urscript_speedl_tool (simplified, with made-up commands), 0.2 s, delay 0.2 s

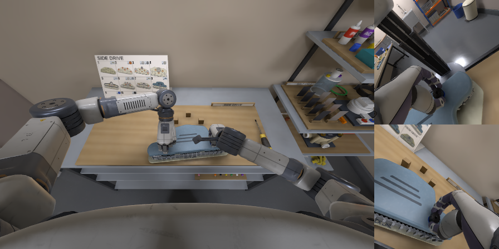R 120 566 309, 0 100 1, 1 -1 100, 21, tips 16 29 124, 24 63 125, 6 65 126, -10 43 56, -22 42 51. L -99 568 286, 0 100 0, 0 0 100, 20, tips 17 -29 124, 24 -63 125, 6 -65 125, -10 -43 56, -22 -42 51. Base. Head 0 54. Camera 674, 0 81 58, 100 0 0

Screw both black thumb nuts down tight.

right: speedl(in_tool([0.000, 0.004, -0.001, 0.01, 0.02, -1.18]), a=5)
right: rq_move(167)
right: set_thumb([-0.001, -0.026, 0.002])
right: set_index([-0.003, 0.031, 0.002])
right: set_middle([0.001, 0.026, 0.002])
right: set_ring([0.000, 0.000, 0.000])
right: set_little([0.000, 0.000, 0.000])
left: speedl(in_tool([0.001, -0.003, 0.002, -0.04, 0.00, -1.15]), a=5)
left: rq_move(168)
left: set_thumb([-0.003, 0.026, 0.002])
left: set_index([-0.002, -0.033, 0.002])
left: set_middle([0.001, -0.024, 0.002])
left: set_ring([0.001, 0.006, 0.006])
left: set_little([-0.002, 0.005, 0.005])
set_base([0.000, 0.000, 0.00])
set_head([0.00, 0.00])
